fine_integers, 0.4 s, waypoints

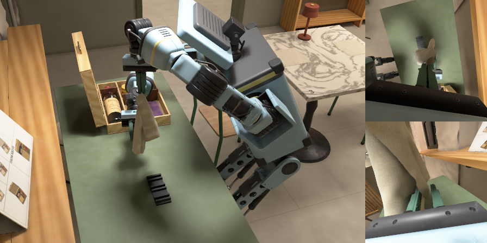R 507 171 217, 5 99 -13, 100 -6 -2, 24. L 479 154 412, 0 24 -97, 96 -25 -7, 2. Base. Camera 546 1307 1192, -14 -77 -62, -99 16 3
50661,17090,21696,-13559,-12633,-11682,2400,47949,15434,41239,-23330,-17835,-2187,177,0,0,0

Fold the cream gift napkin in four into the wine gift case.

50532,17113,21696,-13560,-12632,-11681,1000,47930,15393,41198,-23394,-17830,-2204,246,-11,40,-2
